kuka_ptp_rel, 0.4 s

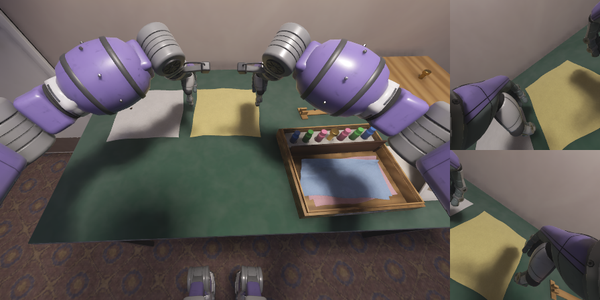R joints 88 33 -65 97 37 -80 57, 599 -103 917, 0 0 -100, 100 0 0, 46, tips 15 17 124, 21 77 125, 4 78 126, -13 78 122. L joints 90 34 -68 97 38 -78 58, 599 105 918, 0 -1 -100, -100 0 0, 46, tips 15 -17 124, 21 -77 125, 4 -77 125, -13 -78 121. Torso joints 428. Base. Head 0 58. Camera 157 0 1295, 53 0 -85, 0 -100 0

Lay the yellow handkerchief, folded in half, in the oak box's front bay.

R: PTP_REL {A1 -1.58, A2 -1.97, A3 -0.67, A4 -6.55, A5 -1.67, A6 5.11, A7 -2.03}
R: GRIP(45.9)
L: PTP_REL {A1 -1.54, A2 -2.87, A3 -0.78, A4 -6.96, A5 -1.92, A6 4.70, A7 -1.80}
